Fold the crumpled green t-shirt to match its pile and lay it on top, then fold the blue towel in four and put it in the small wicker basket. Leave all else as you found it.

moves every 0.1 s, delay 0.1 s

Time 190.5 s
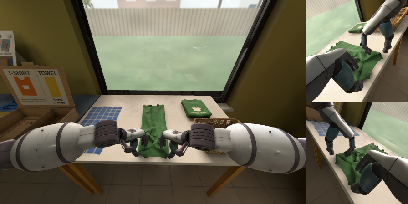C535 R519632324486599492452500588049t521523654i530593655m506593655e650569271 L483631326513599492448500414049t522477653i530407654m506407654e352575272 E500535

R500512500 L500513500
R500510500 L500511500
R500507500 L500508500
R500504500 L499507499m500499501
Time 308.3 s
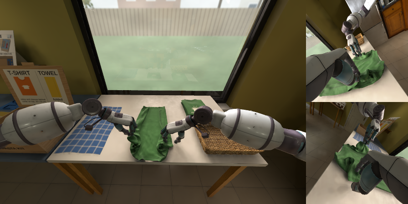C535 R528635341491600501402491516040t522528653i529589655m506588654e649572272 L467620343521598502403521488000t518452653i526436655m505439655e346564268 E500535

R500505500
R500503500
hold
hold
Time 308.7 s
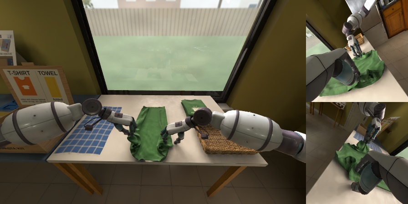C535 R528637342491600501402491516040t522528653i530588654m506588654e648573272 L467620343521598502403521488000t518452653i526436655m505439655e346564268 E500535

hold
Ri500499499
hold
Rt499500501
hold
Ri500500501
R500501500
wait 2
Rt500503500i500498500m500499500
R499501500500500499500t500506499i500494499m500496500
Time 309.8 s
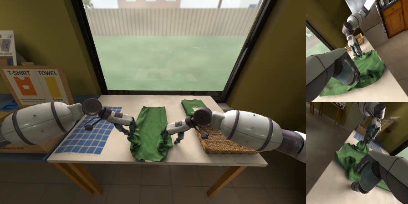C535 R528636342491600501402491516039t521528654i529588655m506588654e648573272 L467620343521598502403521488000t518452653i526436655m505439655e346564268 E500535

Rt500507499m500495500
R499501500t500506500i500494500m500495500
Rt500504500m500495500
R500501500500500499500t500503500i500496500m500495500
